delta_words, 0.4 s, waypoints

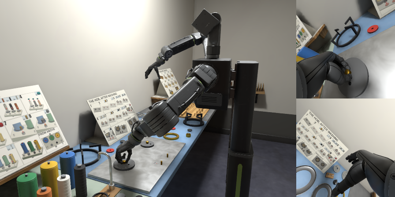R 32 187 1557, 0 100 0, -93 0 36, 81, tips 13 -10 103, 18 89 104, 3 89 105, -11 90 102, -24 88 86. L -116 520 978, 0 100 -1, 100 0 -2, 9, tips 13 -28 104, 20 -49 105, 5 -49 105, -8 -34 54, -18 -33 49. Base. Camera 555, 0 21 98, 100 0 0

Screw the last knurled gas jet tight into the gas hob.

R right 0 L left 1 cw 6 close 9t501484494i499508497m500509496r500500496l501499497 B500500500
